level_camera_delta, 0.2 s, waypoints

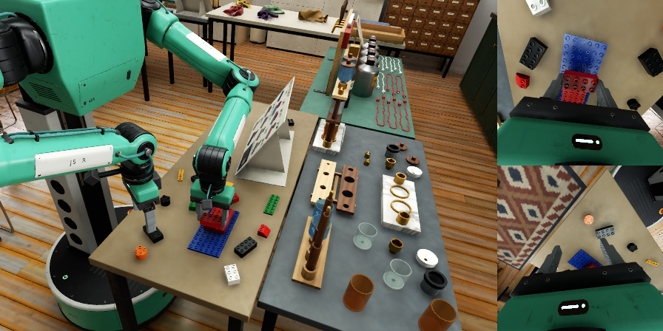R -209 580 557, -1 100 -1, -58 0 82, 77. L -52 683 658, 0 100 1, -97 0 24, 62. Base. Camera 1475, 5 59 81, 100 -8 0

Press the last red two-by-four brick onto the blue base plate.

R500500500500500500500 L498512488499505500490 B500500500
